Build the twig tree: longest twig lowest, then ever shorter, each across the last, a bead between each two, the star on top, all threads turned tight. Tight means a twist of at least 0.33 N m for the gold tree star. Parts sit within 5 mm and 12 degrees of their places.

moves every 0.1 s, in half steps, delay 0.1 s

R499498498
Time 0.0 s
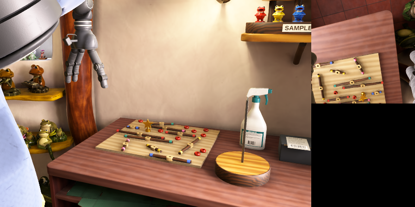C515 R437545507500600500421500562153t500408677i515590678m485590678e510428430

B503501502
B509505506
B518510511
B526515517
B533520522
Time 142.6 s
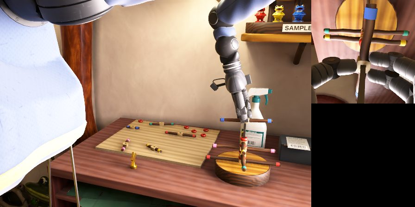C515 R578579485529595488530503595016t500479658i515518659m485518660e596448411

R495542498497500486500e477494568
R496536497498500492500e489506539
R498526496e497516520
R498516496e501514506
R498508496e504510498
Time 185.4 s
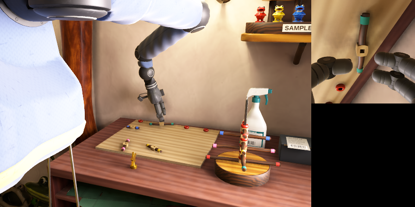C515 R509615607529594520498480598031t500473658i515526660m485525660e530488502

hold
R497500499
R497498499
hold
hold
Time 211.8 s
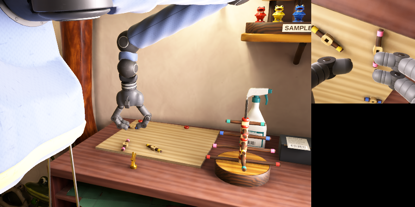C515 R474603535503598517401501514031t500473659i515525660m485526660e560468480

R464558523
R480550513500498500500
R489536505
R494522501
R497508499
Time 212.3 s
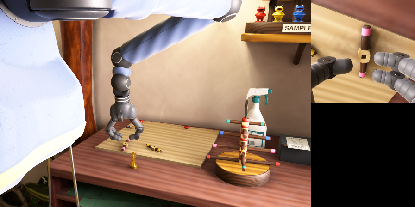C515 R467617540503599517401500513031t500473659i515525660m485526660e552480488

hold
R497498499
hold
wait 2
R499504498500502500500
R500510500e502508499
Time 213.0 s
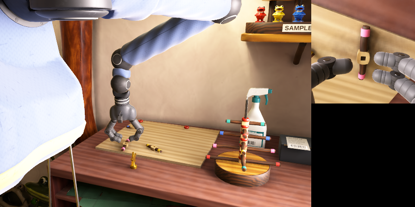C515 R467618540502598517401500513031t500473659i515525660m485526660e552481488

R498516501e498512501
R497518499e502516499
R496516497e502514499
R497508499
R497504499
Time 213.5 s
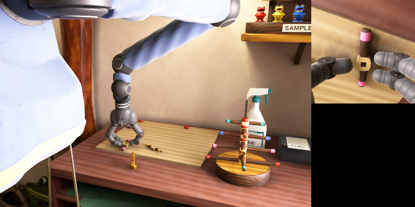C515 R467623540502599517401500514031t500473659i515525660m485526660e551484488

hold
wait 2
Rt500507499i500495500m500495500
hold
hold
Rt500503500i500495500m500495500
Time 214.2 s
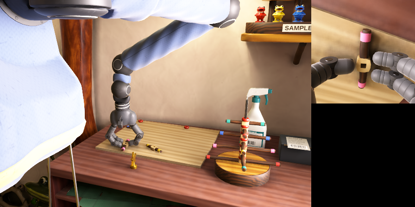C515 R467624540502598517401500514023t500477658i515522660m485523660e551484488

Ri500495500m500495500
Rt500502500
Rt500498500i500501500m500499500
Rt500500499i500499499
Rt500502499i500498499m500499499
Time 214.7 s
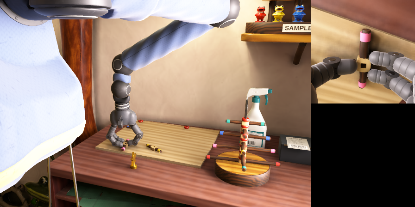C515 R467623540502598517401500514017t500479659i515518660m485518660e551484488

hold
R499492498t500503499i500497499m500498499
R499484498
R499474498
R503462496500502500500
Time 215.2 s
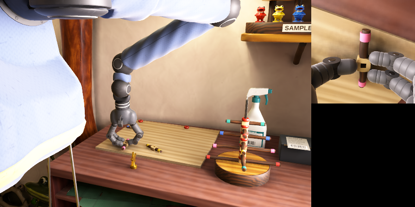C515 R468622540502598517401500514016t500480658i515518660m485518660e551483488

R511448495
R519434488
R528424484500502500500e532444470
R538420478e537436463
R549416473500504500500e546438449
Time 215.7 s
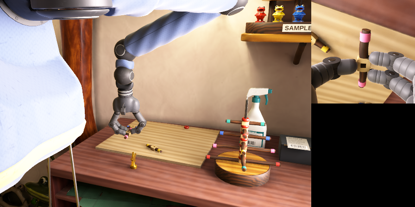C515 R472607538502598518401500515016t500480658i515518660m485518660e557473483

R557418471
R560424467497504499500
R564426467497504499500
R569434464497504499500e553458423
R573436462499504498500e554458416
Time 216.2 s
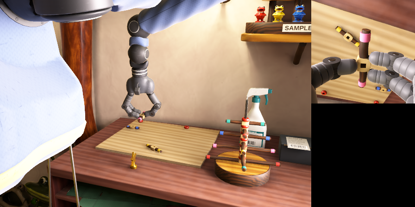C515 R488586529503598518402500518016t500480658i515518660m485518660e571457466

R575440462499504498500e554462409
R577444458497504499500e551470406
R577448458497504499500e549476403
R577450458500504500500e544484401
R579454457499504498500e543490399
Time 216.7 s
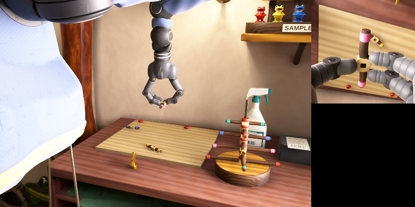C515 R510570518503598517402499522016t500480658i515518660m485518660e585447441

R581454456499504498500e537490398
R582458458499504498500e535492394
R584458457499504498500e531498394
R583460455499504498500e526504397
R583464455497504499500e524510398
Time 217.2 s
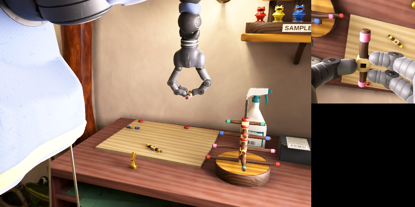C515 R534558506504598518403500525016t500480658i515518660m485518660e595444412

R585466456e519510400
R585470456499504498500e515514402
R583476455e511520409
R577482458
R567488463499502498500
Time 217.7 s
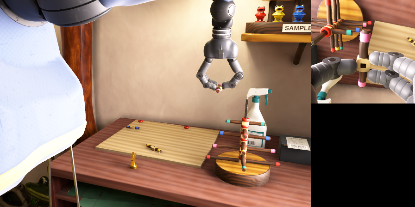C515 R558550494504598517404499528016t500480658i515518660m485518660e600447384

R554494470
R541496479
R527498486
R512498492
hold
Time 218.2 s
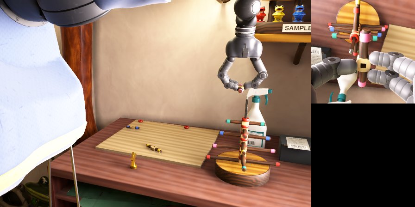C515 R573549486505598517404500529016t500480658i515518660m485518660e601453371

hold
hold
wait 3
R496496500
hold
hold
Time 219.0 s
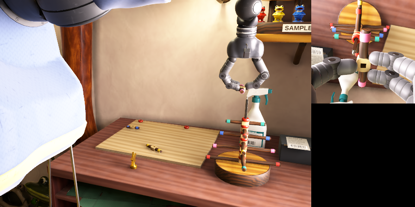C515 R573549486505598517404500529016t500480658i515518660m485518660e601453370

hold
R507500496502500499500
R518504491504502498500e500508473
R520514490e501512472
R514520493504502498500
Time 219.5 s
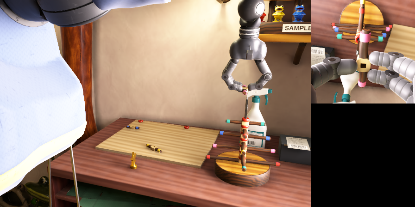C515 R576550485506598518404500530016t500480658i515518660m485518660e601453368

R507522496
R499518498
R496514500
R497512499
R497508499
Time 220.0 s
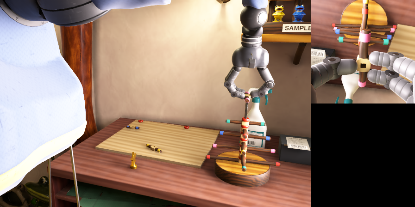C515 R578556485507598519405501530016t500480658i515518660m485518660e601456366

R497506499
hold
hold
hold
R496506497
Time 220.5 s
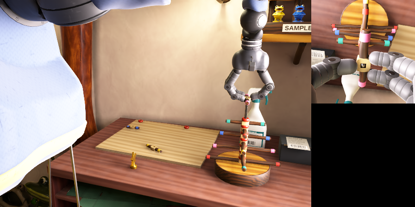C515 R578558485507598519405501530016t500480658i515518660m485518660e601457367

R496516497
R497530499
R497542499
R495544498e503514501
R495538498m500498499e502510499
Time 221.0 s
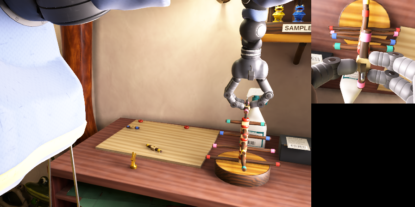C515 R578566485507598519405501530015t500480658i515518660m485518660e602459368

R495526498
R495516498
hold
R497500499m500498500
hold
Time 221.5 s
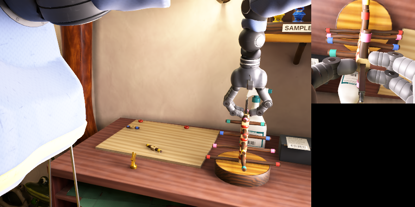C515 R578572485507598519405501530015t500480658i515517660m485517659e602461369

hold
hold
R497498499t500501500i500499500m500500499
Rt500499500i500501500m500501500
Rt500498500i500502500m500503500
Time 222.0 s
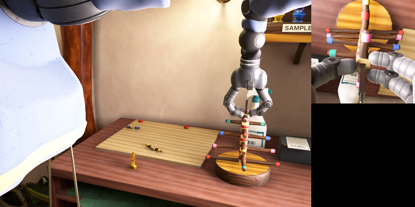C515 R578573485507598519405500530016t500480658i515517660m485517660e602461369

Rt500496500i500504500m500504500
R495496498t500494500i500506500m500506500
R493492490i500507500m500506500
R489486483i500505500m500505500
R482478473
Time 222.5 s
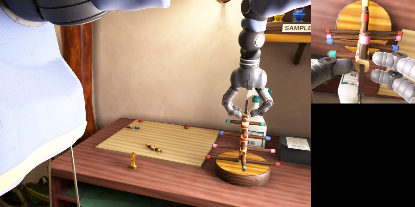C515 R577572483507598519405501530028t500473658i515524660m485524660e602461368

R470472468
R449468475500502500500
R431468488500506500500e499484512
R420476519499506498500e501466558
R416488550499506498500
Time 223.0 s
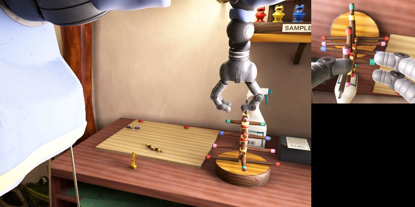C515 R565565478508598520406501533031t500473658i515526660m485526660e601460365

R423504573497502499500
R437514587
R453522592501494502500e487488610
R464528593501490502500e487496597
R473532595501488502500e486506591
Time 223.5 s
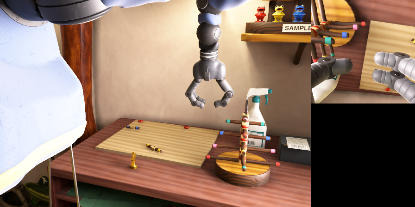C515 R548569501508598518405502532031t500473658i515526660m485526660e599451398

R478536597504486503500e484516582
R486536599504484503500
R492538598504484503500
R494540598504484503500
R496542597503484501500e477526573
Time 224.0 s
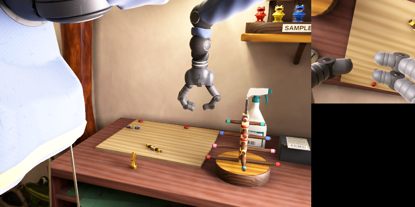C515 R543580528503598520402500519031t500473658i515526660m485526660e594454424

R498540596501484502500e471522575
R497540598501486502500e470532574
R497540598501486502500e465534576
R497542598501486502500e460534579
R496542597500488500500e455536579
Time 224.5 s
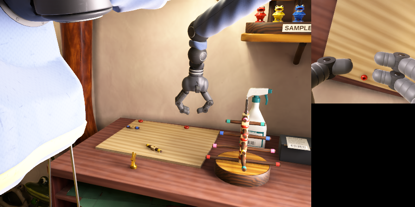C515 R542592556498598518400497504031t500473658i515526660m485526660e584461447

R496540597500488500500e448536583
R494542598500488500500e439542587
R493544596499490498500e436544585
R495548586499490498500e433548579
R496548576499490498500e432548573
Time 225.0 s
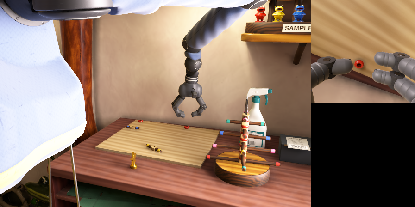C515 R539605583495599515400496494031t500473658i515526660m485526660e568471471

R501546558501492497500
R503540541503494496500
R507532521503496496500
R505520509503498496500
R504508503
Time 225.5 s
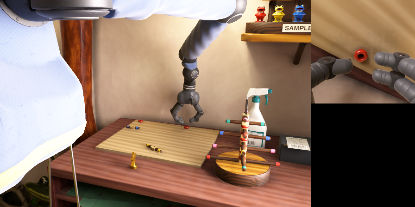C515 R539617595496599514401497488031t500473658i515526660m485526660e555481485

hold
hold
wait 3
R499496498
hold
R499496498
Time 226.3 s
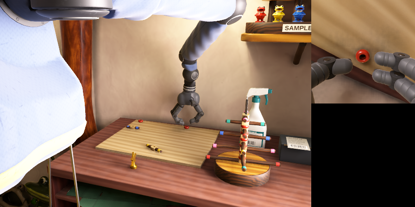C515 R540618596496599515401498487031t500473658i515526660m485526660e555482485

hold
hold
R497504499500498500500
R497510499498498501500
R497516499
R497518499
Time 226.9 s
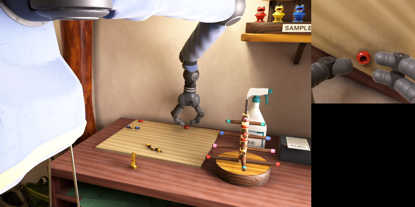C515 R540620596496599514401498487031t500473658i515526660m485526660e554483486

R497516499
R499508498
R499502498
hold
hold
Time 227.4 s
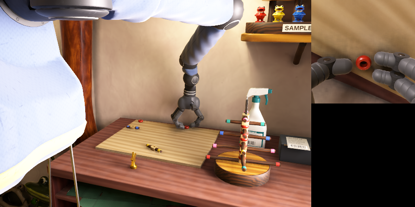C515 R540623596496599514401498486031t500473658i515526660m485526660e553486486

Rt500506500i500496500m500496500
Ri500495500m500495500
hold
Rt500503500i500495500m500495500
Rt500502500i500495500m500495500
Rt500502500i500495500m500495500
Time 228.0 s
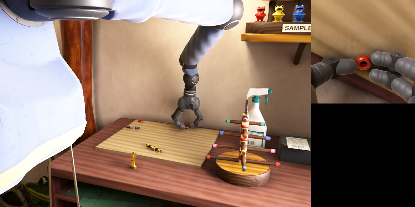C515 R540623596496599514401498486019t500479659i515520660m485520660e553486486

Rt500503500i500495500m500495500
Rt500504500i500495500m500495500
Rt500499500i500499500m500499500
Rt500500499i500499499m500499499
R497496499
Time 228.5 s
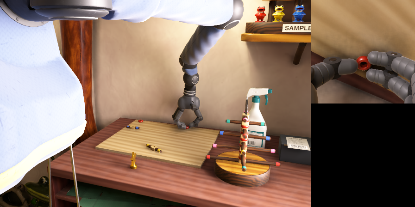C515 R540623596496599514401498487014t500480659i515516661m485516661e553486486

R498490496t500503499i500498499m500498499
R499480494
R503466487
R504456478500502500500
R510448463502504499500e534464469
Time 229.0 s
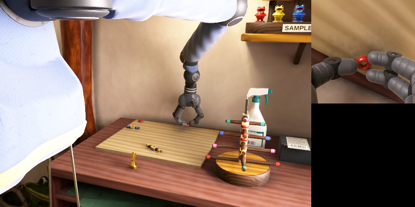C515 R541618594496599514401498487013t500480659i515516660m485516661e555483485

R515442450503504501500e549458455
R519438436503506501500e560456438
R521438424503508501500
R524440416503508501500
R526438415503508501500
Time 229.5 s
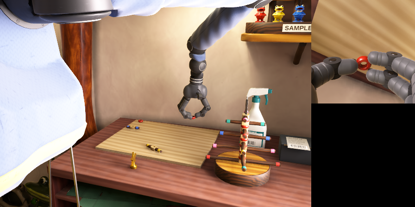C515 R546603577497598518400498493013t500481659i515516661m485516661e570470469

R525442413503510501500
R525444413501510502500
R524446411501510502500e545470416
R527446412500510500500
R527446412498512501500
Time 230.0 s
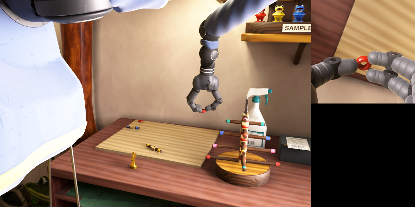C515 R554588553499598522400498502013t500481659i515516661m485516661e587460443

R525446413498512501500
R525444413498512501500
R525442413498512501500e526482410
R527440416498510501500e521478410
R527440416496512502500e515478416
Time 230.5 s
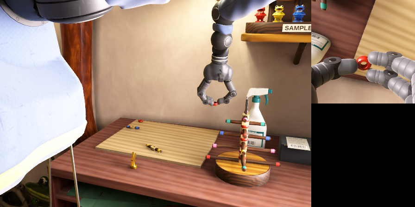C515 R562573529501597522401498513013t500481659i515516661m485516661e596454416

R528438418494512501500e513482417
R529436420494512501500
R530438419492512502500
R529442417492510502500
R529448422493508499500
